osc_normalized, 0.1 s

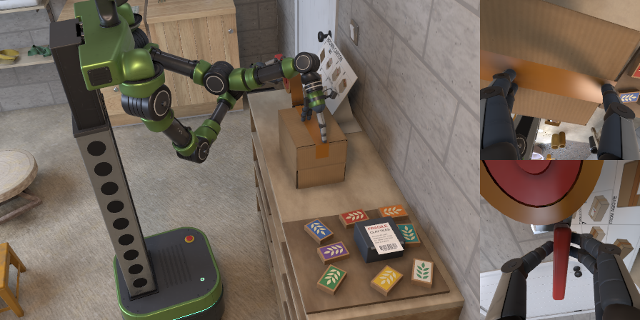R 681 118 251, 99 -14 -4, -3 8 -100, 16, tips 0 -16 144, 12 19 146, -12 16 146. L 642 -263 207, 0 1 -100, 2 -100 -1, 126, tips 0 75 146, 12 -74 146, -12 -74 147. Base. Camera 25 -1567 1193, 19 77 -61, 95 -30 -8

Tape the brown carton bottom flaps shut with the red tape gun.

[-0.003, 0.008, -0.044, -0.069, 0.019, -0.014, 0.98, 0.000, 0.000, 0.000, 0.000, 0.000, 0.000, 0.000, 0.000, 0.000, 0.000, 0.000, 0.000, 0.006, 0.012, 0.000, -1.00, 0.000, 0.000, 0.000, 0.000, 0.000, 0.000, 0.000, 0.009, 0.001, 0.000, 0.000, 0.000]
